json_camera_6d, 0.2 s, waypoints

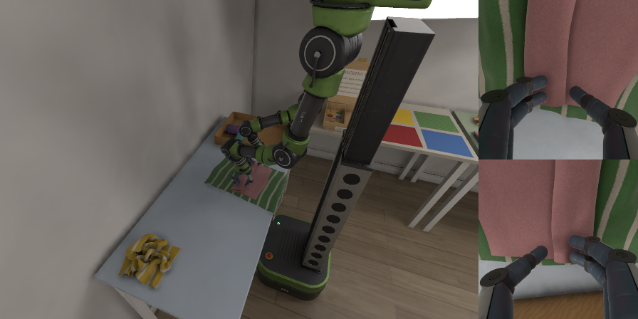R 96 17 1372, -3 74 67, -93 -26 25, 27, tips 0 -22 145, 12 21 146, -12 22 147. L 17 128 1246, -3 75 66, 93 26 -25, 27, tips 0 23 146, 12 -21 147, -12 -21 147. Base. Camera 1760, 0 -75 -66
{"right": {"position": [0.096, 0.017, 1.372], "rotation": [-0.358, 0.620, -0.698, -0.933, -0.262, 0.246], "gripper": 0.027, "thumb": [0.000, -0.022, 0.145], "index": [0.012, 0.021, 0.146], "middle": [-0.012, 0.022, 0.147]}, "left": {"position": [0.017, 0.128, 1.246], "rotation": [0.357, -0.613, 0.705, 0.934, 0.257, -0.248], "gripper": 0.027, "thumb": [0.000, 0.023, 0.146], "index": [0.012, -0.021, 0.147], "middle": [-0.012, -0.021, 0.147]}, "base": [0.000, 0.000, 0.000]}

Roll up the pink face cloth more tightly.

{"right": {"position": [0.099, 0.025, 1.378], "rotation": [-0.358, 0.619, -0.699, -0.929, -0.314, 0.198], "gripper": 0.027, "thumb": [0.000, -0.023, 0.146], "index": [0.012, 0.021, 0.146], "middle": [-0.012, 0.022, 0.146]}, "left": {"position": [0.020, 0.136, 1.252], "rotation": [0.357, -0.619, 0.700, 0.930, 0.310, -0.199], "gripper": 0.027, "thumb": [0.000, 0.022, 0.145], "index": [0.012, -0.021, 0.147], "middle": [-0.012, -0.022, 0.147]}, "base": [0.000, 0.000, 0.000]}
